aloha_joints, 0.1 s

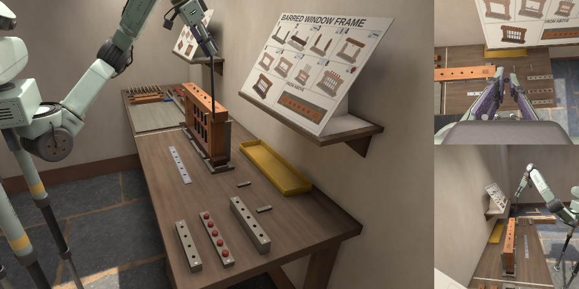R joints -36 124 52 75 -94 -111 -44, 745 -83 499, 50 -3 -86, -7 -100 -1, 9. Torso joints 607. Base. Camera 444 -871 622, 33 81 -48, 93 -38 0
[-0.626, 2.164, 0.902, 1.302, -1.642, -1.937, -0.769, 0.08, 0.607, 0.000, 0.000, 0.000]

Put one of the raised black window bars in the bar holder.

[-0.542, 2.145, 0.942, 1.374, -1.632, -1.921, -0.894, 0.00, 0.607, 0.000, 0.000, 0.000]
